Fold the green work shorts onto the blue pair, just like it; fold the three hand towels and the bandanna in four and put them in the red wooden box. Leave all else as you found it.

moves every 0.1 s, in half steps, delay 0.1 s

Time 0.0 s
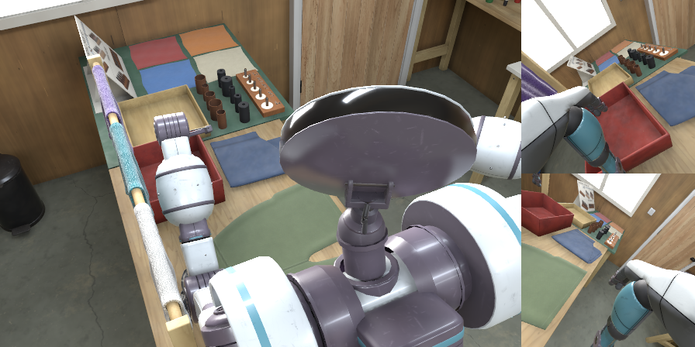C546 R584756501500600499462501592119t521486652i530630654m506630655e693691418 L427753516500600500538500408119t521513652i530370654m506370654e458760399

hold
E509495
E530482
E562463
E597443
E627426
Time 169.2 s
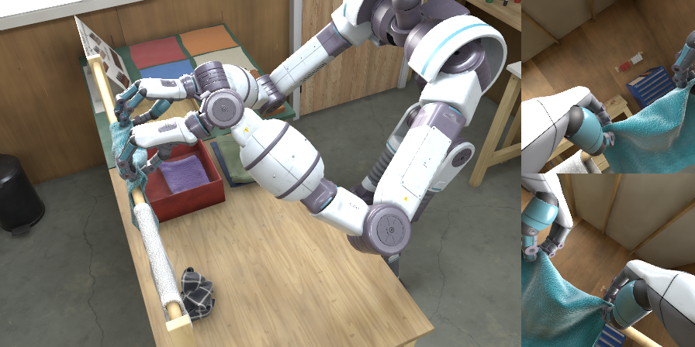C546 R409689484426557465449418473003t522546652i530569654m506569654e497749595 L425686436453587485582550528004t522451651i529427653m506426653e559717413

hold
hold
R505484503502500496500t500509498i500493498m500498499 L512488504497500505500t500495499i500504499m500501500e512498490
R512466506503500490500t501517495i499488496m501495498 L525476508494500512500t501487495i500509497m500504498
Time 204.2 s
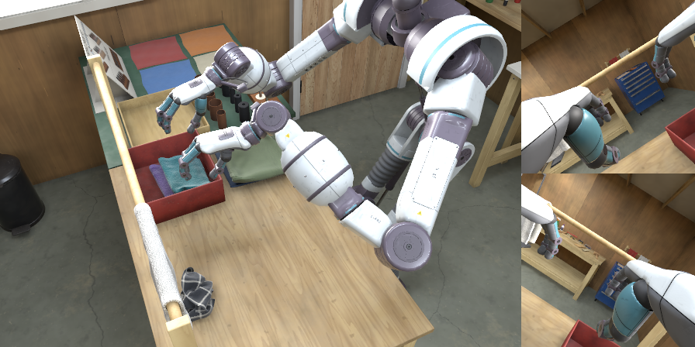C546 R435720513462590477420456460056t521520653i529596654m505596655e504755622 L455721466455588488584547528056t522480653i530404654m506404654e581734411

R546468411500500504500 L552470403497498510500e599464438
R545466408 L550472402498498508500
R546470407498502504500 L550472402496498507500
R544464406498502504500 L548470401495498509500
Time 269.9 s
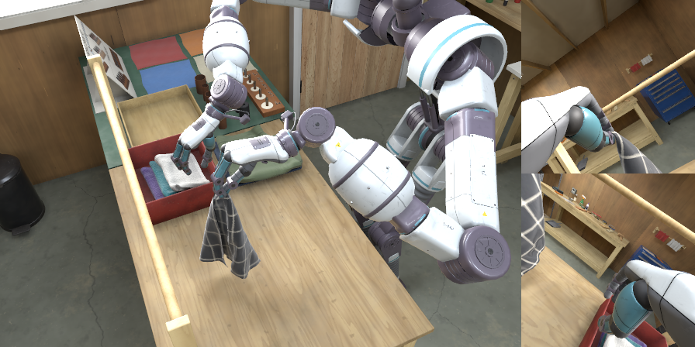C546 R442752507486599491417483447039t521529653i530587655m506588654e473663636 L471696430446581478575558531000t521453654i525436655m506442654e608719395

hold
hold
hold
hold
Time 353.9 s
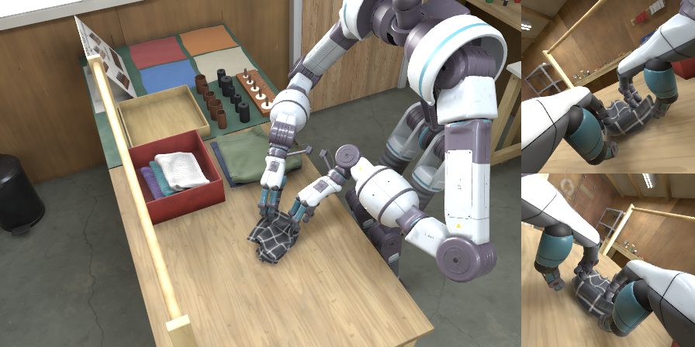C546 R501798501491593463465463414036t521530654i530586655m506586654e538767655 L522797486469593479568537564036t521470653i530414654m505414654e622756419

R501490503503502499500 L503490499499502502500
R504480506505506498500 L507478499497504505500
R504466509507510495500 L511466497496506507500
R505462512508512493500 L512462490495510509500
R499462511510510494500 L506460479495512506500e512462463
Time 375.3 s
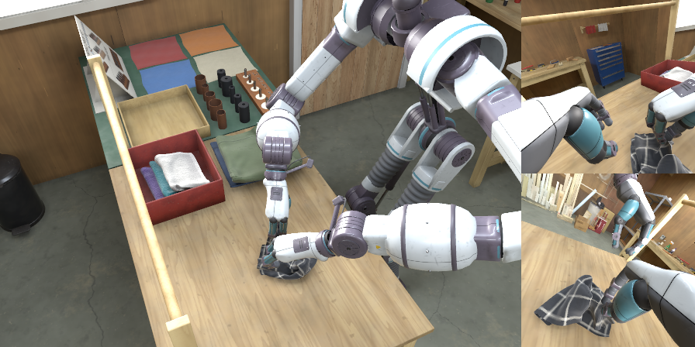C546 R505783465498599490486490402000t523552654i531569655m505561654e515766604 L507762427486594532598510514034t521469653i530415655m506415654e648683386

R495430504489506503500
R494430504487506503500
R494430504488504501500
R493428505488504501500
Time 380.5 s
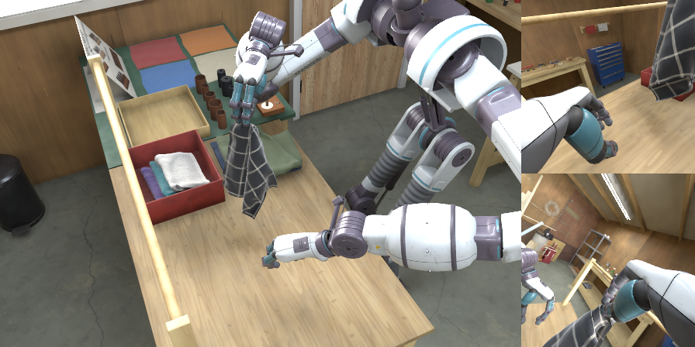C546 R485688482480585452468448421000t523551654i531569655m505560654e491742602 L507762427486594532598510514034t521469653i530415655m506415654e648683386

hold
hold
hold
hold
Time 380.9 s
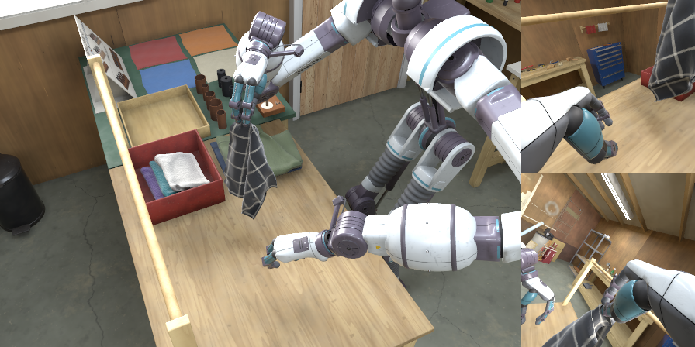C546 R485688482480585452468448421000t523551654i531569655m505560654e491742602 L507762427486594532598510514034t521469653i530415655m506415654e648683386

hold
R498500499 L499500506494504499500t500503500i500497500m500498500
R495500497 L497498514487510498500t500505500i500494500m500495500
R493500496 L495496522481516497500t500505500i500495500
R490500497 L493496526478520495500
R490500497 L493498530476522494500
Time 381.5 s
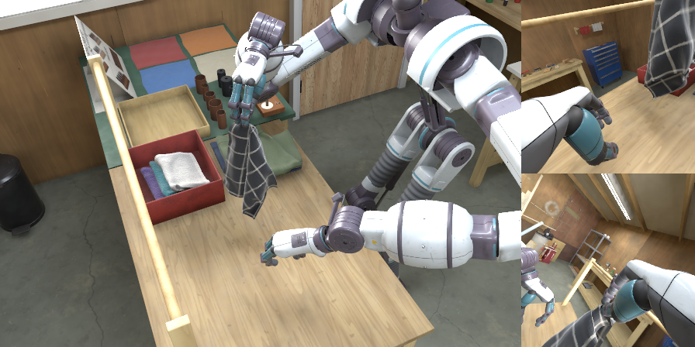C546 R484688482480585452468448421000t523551654i531569655m505560654e491742602 L507762430490597524599509506043t521473653i530410655m506410654e644686386

R490500497 L492498532475522496500
R491500495 L493498530475522496500
R491498495 L493496530473522495500
R491498495 L493498530474520493500
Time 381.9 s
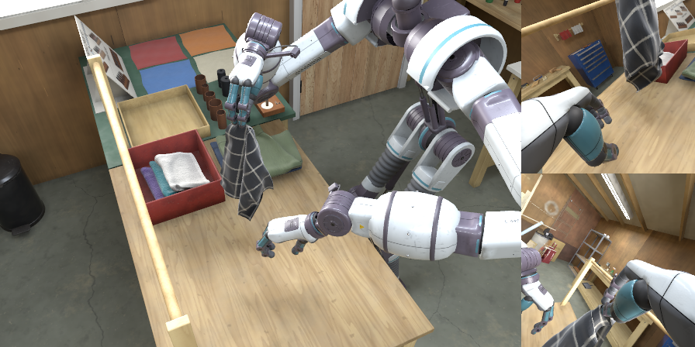C546 R482688481480585452468448421000t523551654i531569655m505560654e491742601 L506762435496600508599505489044t521474653i530410655m506410654e638690386

R490500497 L493500530476520494500
R490502497 L493500530475522496500
R490500497 L493498530475522496500
R491498495 L493500530473522495500
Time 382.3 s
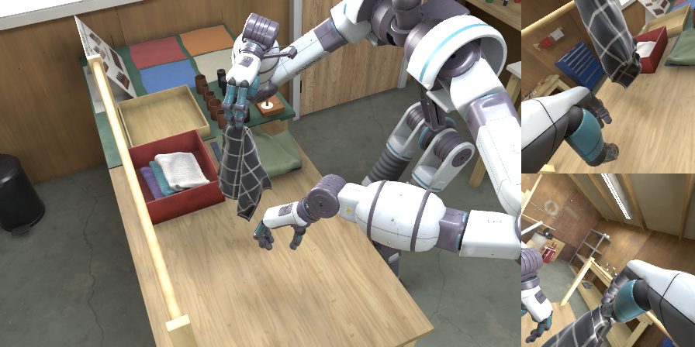C546 R480688480480585452467448421000t523551654i531569655m505560654e491742601 L505762440499600493597500476044t521474653i530410655m506410654e632693386

R491498495 L492500529473522495500
R491500495 L493500528474522493500
R490502497 L493500528476520494500
R490500497 L492500529475522496500
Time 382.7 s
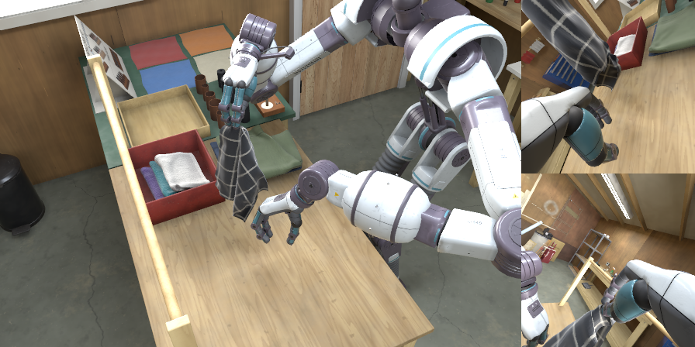C546 R478688479480585452468448421000t523551654i531569655m505560654e490741601 L503762445500596473591489461044t521474653i530410655m506410654e620699387

R490500497 L494502529475522496500
R493500496 L494502529476522499500e456512507
R493500496 L493502526476520503500e463510506
R491500495 L493504526476520508500
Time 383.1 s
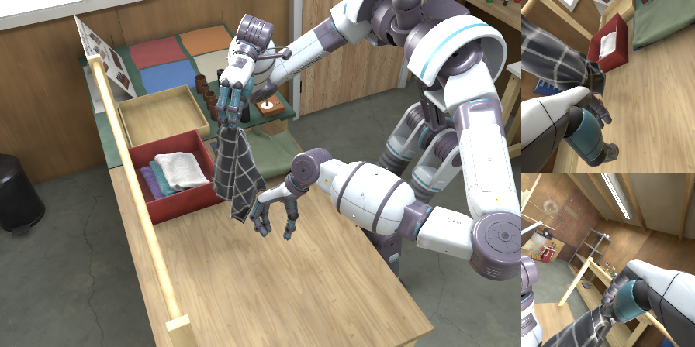C546 R476688479480585452468448421000t523551654i531569655m505560654e490741601 L502762450497591459585481452044t521474653i530410655m506410654e613702388

R490498497 L495504527477522510500
R490500497 L496504525477522510500
R490500497 L496504525477522510500
R491500495 L494504524477522510500
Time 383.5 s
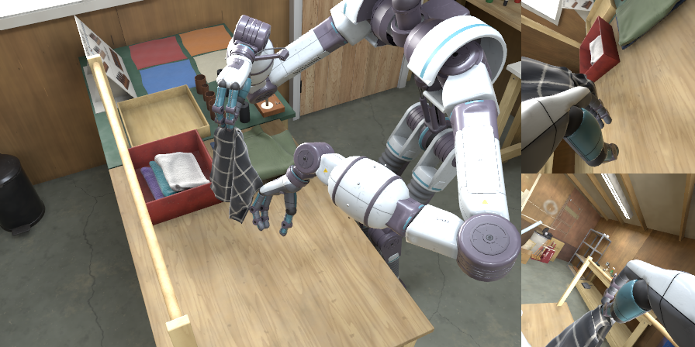C546 R474688478480585452468448421000t523551654i531569655m505560654e490740600 L500762455483581444578476442044t521474653i530410655m506410654e607705390

R491500495 L495506522477522510500
R491500495 L497506523477522510500
R490500497 L495506522478522511500
R490498497 L495508522478522511500
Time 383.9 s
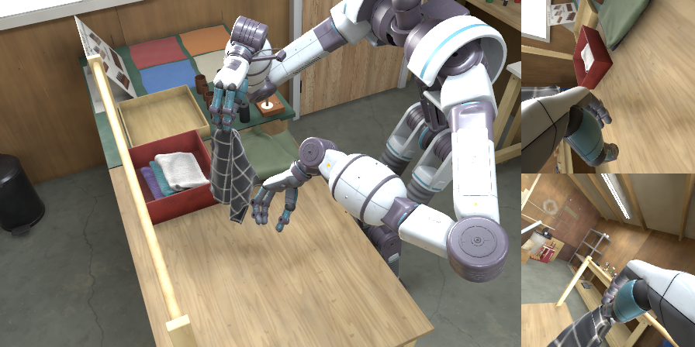C546 R472688477480585452468448421000t523551654i531569655m505560654e489740600 L498763459468569435570471435044t521474653i530410655m506410654e605709391

R490500497 L494508524477522510500
R493500496 L494508524476522512500
R493500496 L493506523476522512500
R495500497 L494506521477522510500
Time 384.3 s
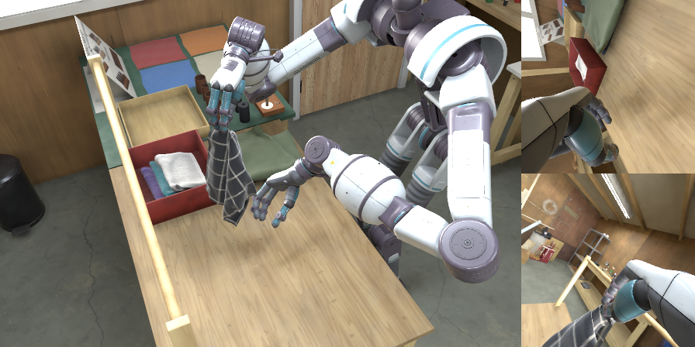C546 R471688476480585452467448421000t523551654i531569655m505560654e489740600 L496763464453555431562465430044t521474653i530410655m506410654e603712393

R495500497 L495506522478522511500
R495500497 L493506523480522512500e496506503
R495498497 L491508522481524515500
R495498497 L486506522482524518500
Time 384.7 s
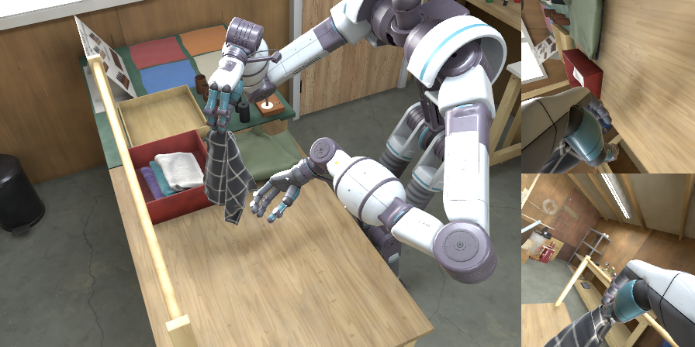C546 R469688476480585452468448421000t523551654i531569655m505560654e489739599 L494764468438540432554459427044t521474653i530410655m506410654e602714394

L487510520485524517500
R496500498 L483506520485526517500
R496500500 L482506518485526517500
L482506518487524516500
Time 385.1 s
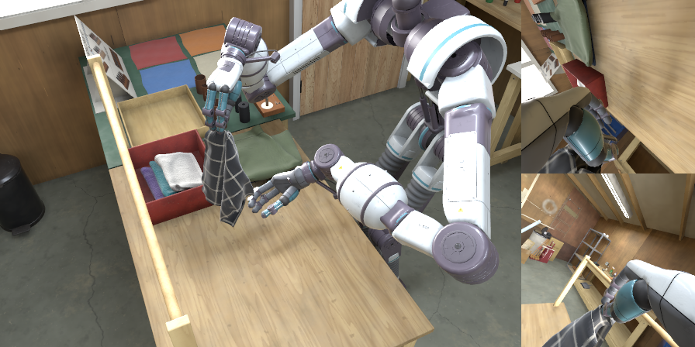C546 R469687475480585452468448421000t523551654i531569655m505560654e489739599 L490764473424524440546456423044t521474653i530410655m506410654e604716394

R498500499 L483506516488520514500
L485504512489516512500
R498500499 L490504511491512509500
L495502506
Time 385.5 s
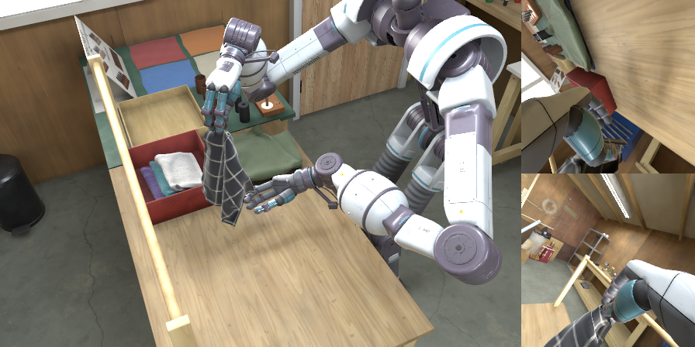C546 R468687475480585452468448421000t523551654i531569655m505560654e489739599 L486765476415512449540453421044t521474653i530410655m506410654e605718395

hold
hold
hold
hold
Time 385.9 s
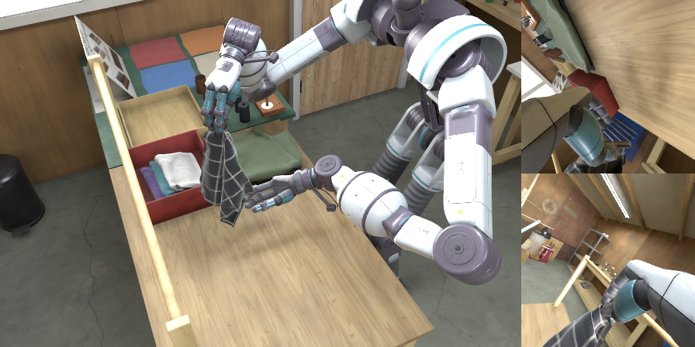C546 R468687475480585452468448421000t523551654i531569655m505560654e489739599 L486765477414511450539453421044t521474653i530410655m506410654e604718395

hold
hold
hold
hold
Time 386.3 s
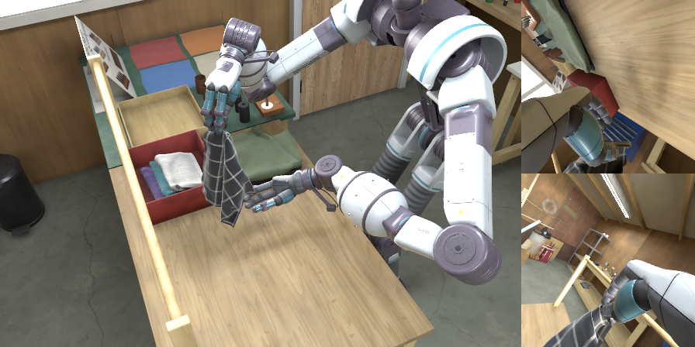C546 R468688475480585452468448421000t523551654i531569655m505560654e489739599 L486765477414511450539453421044t521474653i530410655m506410654e605718395

hold
hold
hold
hold
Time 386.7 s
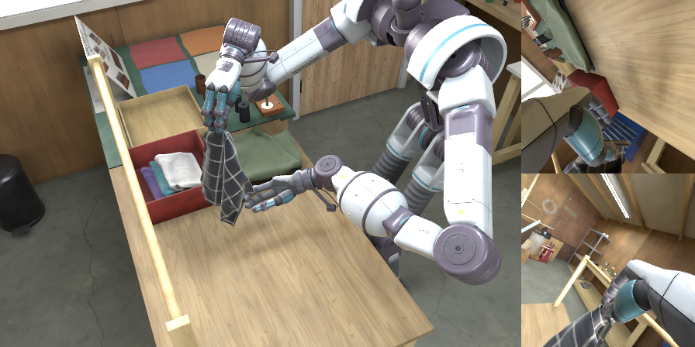C546 R468688475480585452468448421000t523551654i531569655m505560654e489739599 L486765477414511450539453421044t521474653i530410655m506410654e605718395

hold
hold
hold
hold
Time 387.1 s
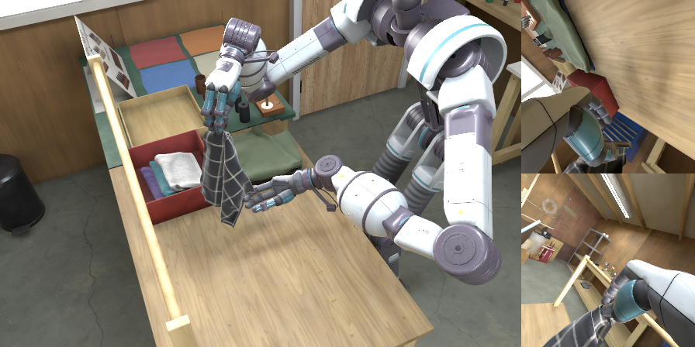C546 R468688475480585452468448421000t523551654i531569655m505560654e489739599 L486765477414511450539453421044t521474653i530410655m506410654e605718395

hold
hold
hold
L496500495
L488502492
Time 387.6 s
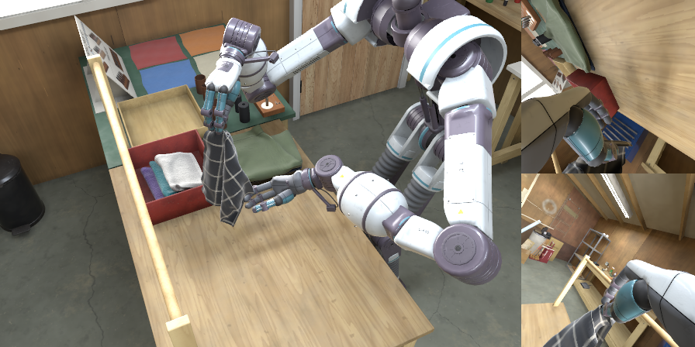C546 R468688475480585452468448421000t523551654i531569655m505560654e489739599 L485765477414511450539453421044t521474653i530410655m506410654e605718395

L482502486
L478504486
L474502485e494490495
L474504485e488488496
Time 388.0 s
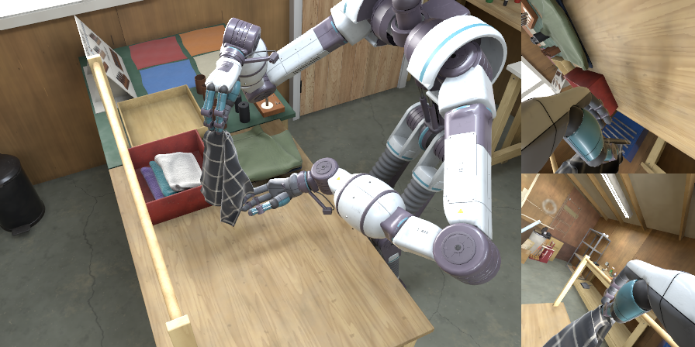C546 R468688475480585452468448421000t523551654i531569655m505560654e489739599 L482766474414511450539453421044t521474653i530410655m506410654e604717394

L474504485500502500500
L475506487
L474504485
L473502486
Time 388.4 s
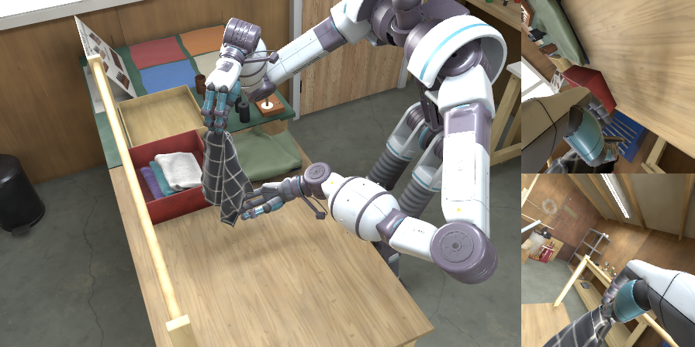C546 R468688475480585452468448421000t523551654i531569655m505560654e489739599 L477767471413511451539453421044t521474653i530410655m506410654e602716394

L473504486
L472504488
L476504490
L478504491
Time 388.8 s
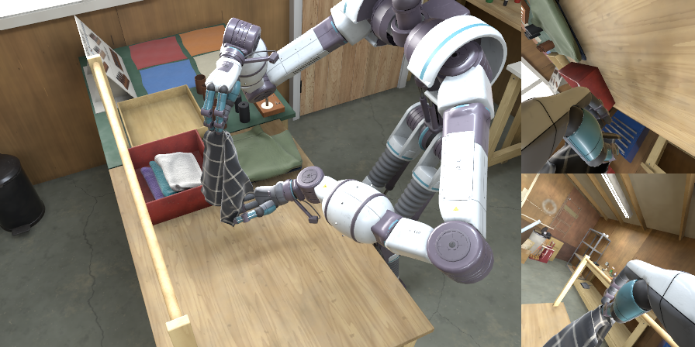C546 R468688475480585452468448421000t523551654i531569655m505560654e489739599 L471767468413511451539453421044t521474653i530410655m506410654e599715395

L483504494
L487502495
hold
L498500499
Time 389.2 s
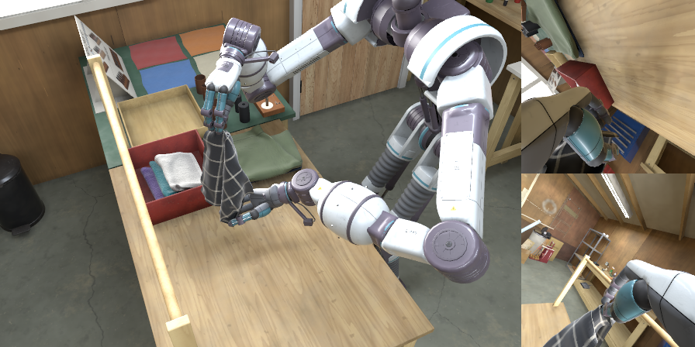C546 R468688475480585452468448421000t523551654i531569655m505560654e489739599 L468768467413511451539453421044t521474653i530410655m506410654e598716395

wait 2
Lt500496500i500503500m500503500
Lt500494500i500505500m500505500
Li500505500
Lt500496500i500505500m500505500
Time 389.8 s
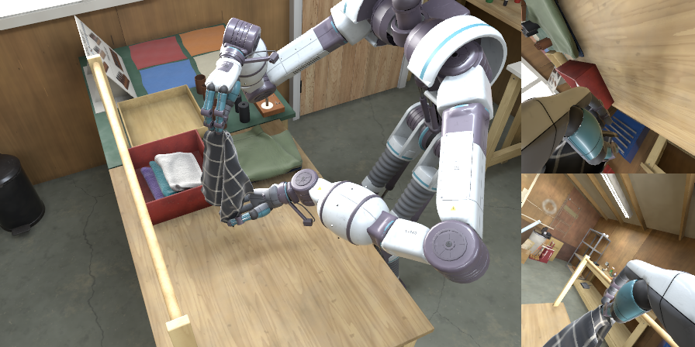C546 R468688475480585452468448421000t523551654i531569655m505560654e489739599 L468768467413511451539453421035t521469653i530414655m506414654e598716395

Lt500497500i500505500m500505500
Lt500497500i500505500m500505500
Lt500496500i500505500m500505500
Lt500496500i500505500m500505500
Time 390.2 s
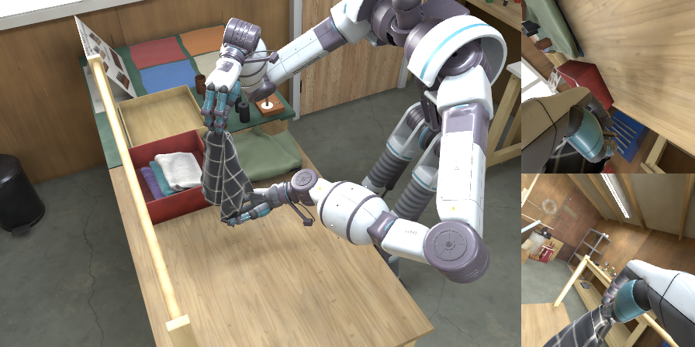C546 R468688475480585452468448421000t523551654i531569655m505560654e489739599 L468768467413511451539453421025t521466653i530420655m506420654e598716395

Lt500496500i500505500m500505500
Lt500496500i500505500m500505500
Lt500496500i500505500m500505500
Lt500496500i500505500m500505500
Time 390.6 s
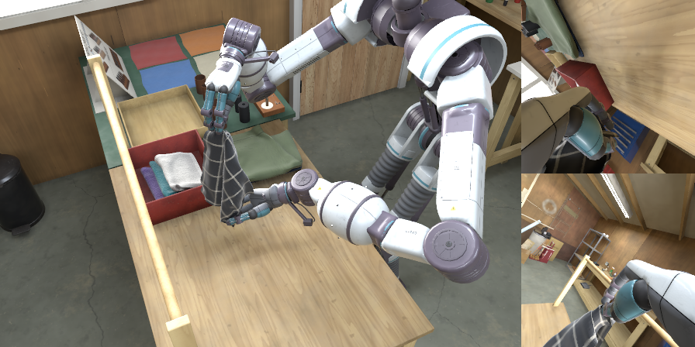C546 R468688475480585452468448421000t523551654i531569655m505560654e489739599 L468768467413511451539453421014t522460653i530427655m506427654e598716395

Lt500496500i500506500m500505500
Lt500496500i500506500m500505500
Lt500496500i500506500m500505500
Lt500496500m500505500
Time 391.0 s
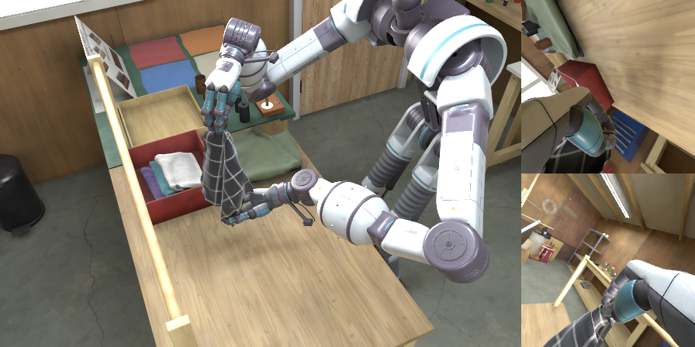C546 R468688475480585452468448421000t523551654i531569655m505560654e489739599 L468768467413511451539453421002t522456653i530434655m506433655e598716395

Lt500495500i500506499m500505500
Lt500495500m500505500
Lt500494500
Lt500494498i500506498m500502499
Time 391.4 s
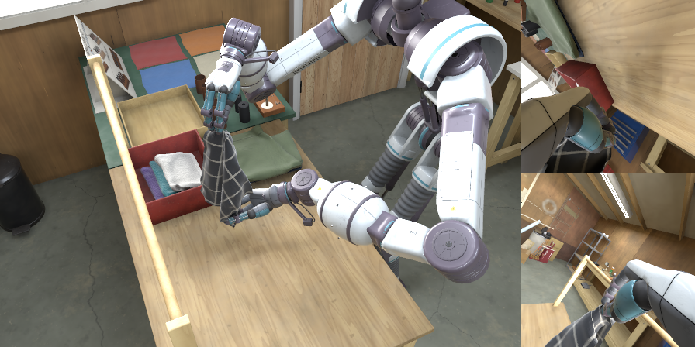C546 R468688475480585452468448421000t523551654i531569655m505560654e489739599 L468768467413511451539453421000t522454654i530435656m506438655e598716395

Lt501483494i499513495m501505497
Lt502474490i499519492m501508496
Lt503470488i499521491m501508496
hold
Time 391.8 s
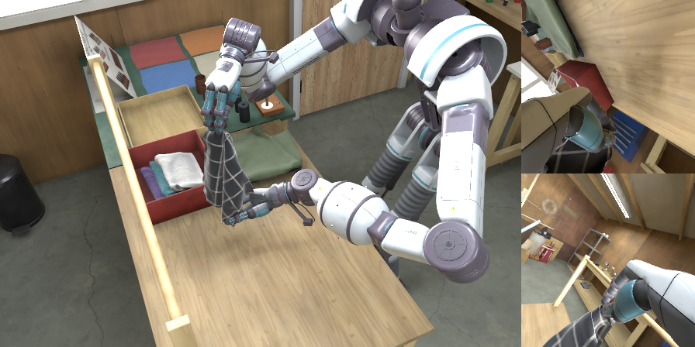C546 R468688475480585452468448421000t523551654i531569655m505560654e489739599 L468768467413511451539453421000t520452654i531437655m506440654e598716395

hold
hold
Lt506472489
hold
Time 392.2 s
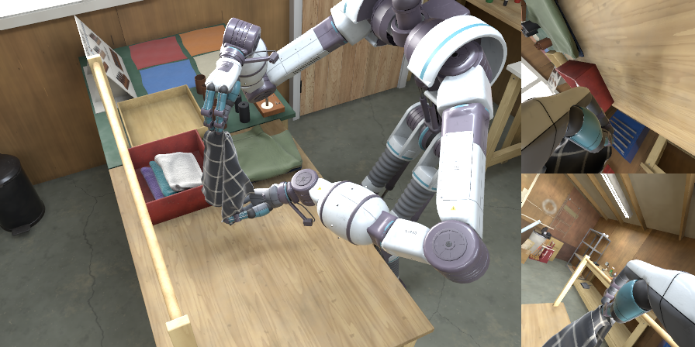C546 R468688475480585452468448421000t523551654i531569655m505560654e489739599 L468768467413511451539453421000t518452653i526436655m506439655e598716395

hold
hold
hold
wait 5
R494496504 L504494497506498496500
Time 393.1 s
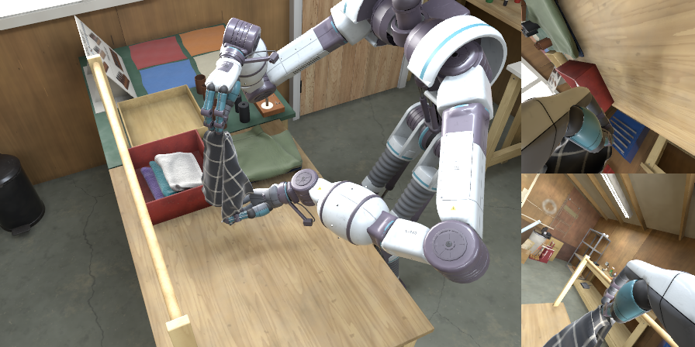C546 R468688475480585452468448421000t523551654i531569655m505560654e489739599 L468768467413511451539453421000t518452653i526436655m506439655e598716395

R487492507 L509486496511496492500
R478486511 L514476494517494489500
R474486516 L516472495521494486500
R470486518 L520468492524492483500
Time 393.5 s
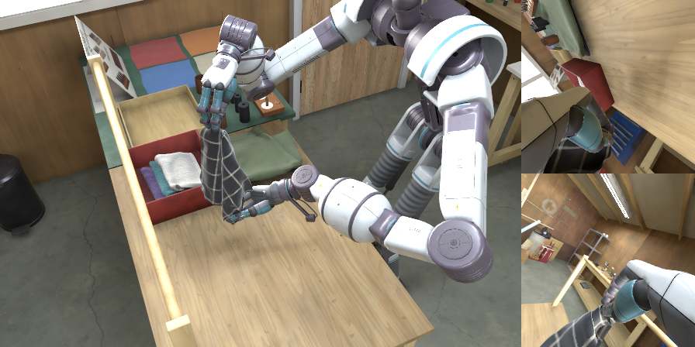C546 R465686477480585452468448421000t523551654i531569655m505560654e488738600 L470765466416520450539458418000t518452653i526436655m506439655e599713394

R473490518 L520468492524492483500
R474492516 L521466490524492483500
R471494517 L519466489524492483500
R471494517497502501500 L519464489524492483500e513452484
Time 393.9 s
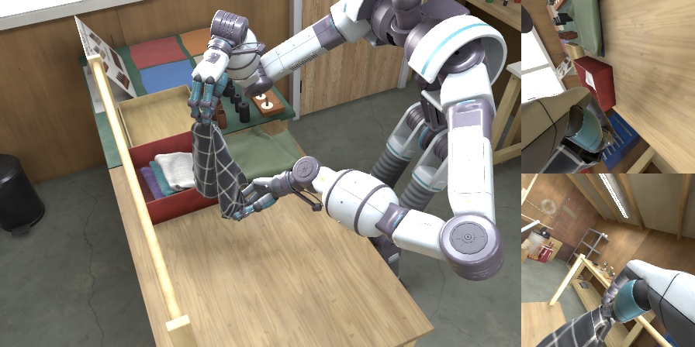C546 R459684481480585452468448421000t523551654i531569655m505560654e486735603 L475759464423540451539469413000t518452653i526436655m506439655e603703390

R471496517 L519466489523492482500
R474498516 L520464488523494482500
R474498516502500501500 L522464489524496483500
R471502517503500499500 L523462487524500483500
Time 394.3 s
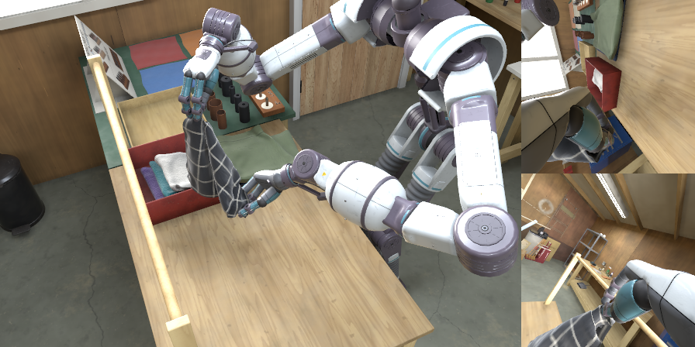C546 R453683483479585451467447422000t523551654i531569655m505560654e486735606 L479753463429554455540478411000t518452653i526437655m506439655e606696387

R469504518504500497500 L523462485524502483500
R466508518504500497500 L524460483524504483500
R465510520505500498500 L525462481524504483500
R466514518 L525460481524506483500
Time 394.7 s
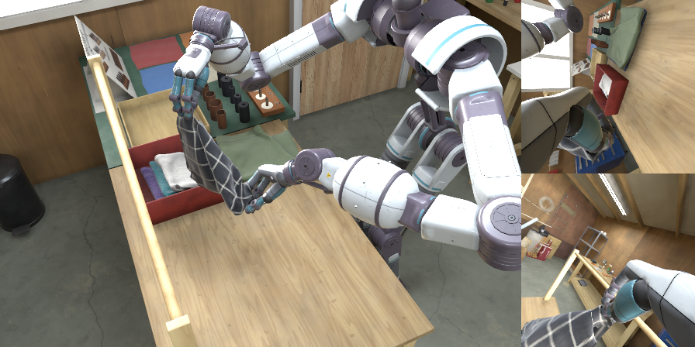C546 R446685488481586453467450420000t523551654i531569655m505560654e485733609 L485745460436570468536490407000t518453654i526437655m506439655e615685384

R466516518504500500500 L525458481524506483500m500509495
R468522519504500497500 L525458481524506483500
R468522519504500497500 L525458481524504483500
R469524516504500497500 L524458483526504484500
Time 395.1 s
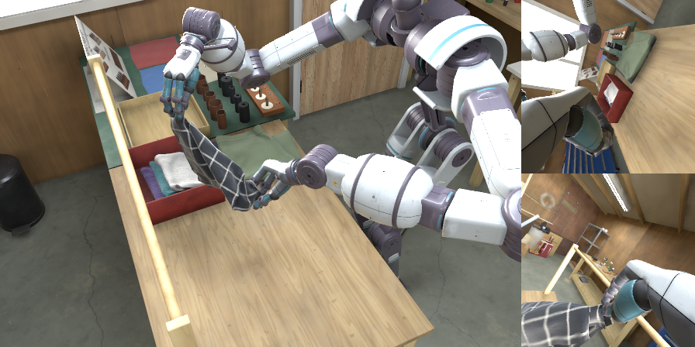C546 R440688491482588455466452419000t523551654i531569655m505560654e485733612 L490738458443580481533501405000t518453654i526437655m505439655e621679384

R473524513504502500500 L524458483526506484500
R479526510504502500500 L524458483524506483500
R485528508505500498500 L523458487524506483500
R488530505505500496500 L520456488524504483500e513486500
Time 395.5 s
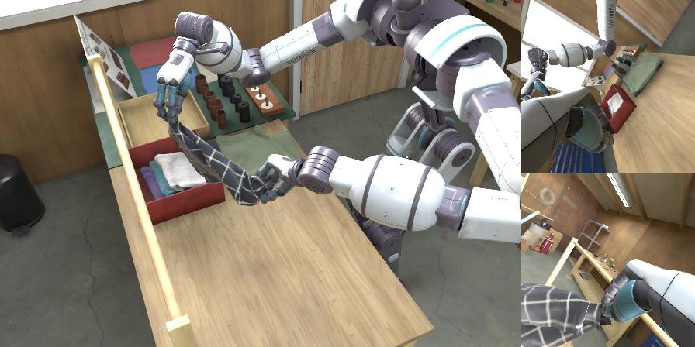C546 R435694494482589458465455418000t523551654i531569655m505560654e486733615 L497728455452588500530516406000t518453654i526437655m505439655e629676384

R491534504505500491500 L519454489524504483500
R496544503505500482500 L521448490524502483500
R500552500506500476500 L522446493525500486500
R504560500505500473500 L520446492523498487500
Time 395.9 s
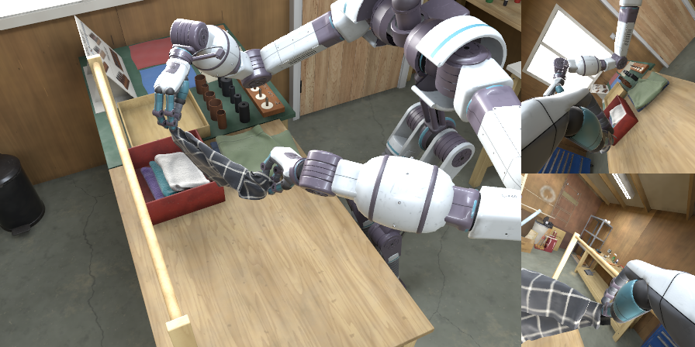C546 R434701494490592461462460417000t523552654i531569655m505560654e486734615 L501719454461591514531527409000t518452654i526437655m505440655e631675384

R506562501503498477500 L517450493520498488500
R508562502504500479500 L513454496519498489500
R509562500504500479500 L513456497519498489500
R512562499504500479500 L513458497516498490500
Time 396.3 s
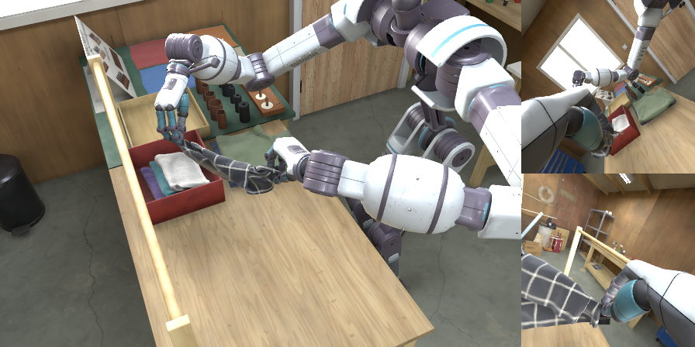C546 R436713495505593464456470415000t523552654i531569655m505560654e489738615 L504709454467591527534538414000t518452654i526437655m505440655e634674384

R512562499503500481500 L513460497516498490500
R514556498504500484500 L510464498514498491500
R513550497503500486500 L507468499513500493500
R510538498503500490500 L506476501510500494500
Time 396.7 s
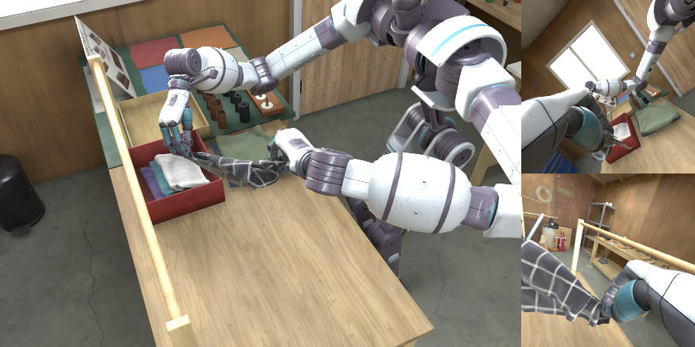C546 R440726494518592466453478415000t523552653i531569655m505560654e493744615 L507700454473589537538545419000t518452654i526437655m505440655e636673384

R507530499502500492500 L504484500506500496500
R504514500 L503490499
L501496498503500499500
hold
